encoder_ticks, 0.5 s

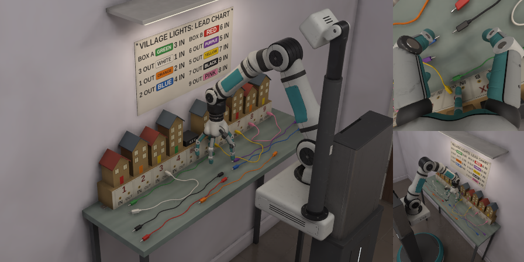R joints 2 23 113 4 49 -10, 521 1 925, -9 5 -99, 99 11 -8, 140, tips 0 -78 147, 74 -24 147, 46 63 147, -46 63 147, -74 -24 147. Torso joints 667. Base. Camera -800 1597 2229, 58 -64 -50, -74 -67 1
2065,2313,3336,2089,2603,1932,140,0,-78,147,74,-24,147,46,63,147,-46,63,147,-74,-24,147,667,0,0,2048

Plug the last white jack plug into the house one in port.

2066,2342,3326,2090,2584,1929,141,0,-79,147,75,-25,147,46,64,147,-46,64,147,-75,-25,147,667,0,0,2048
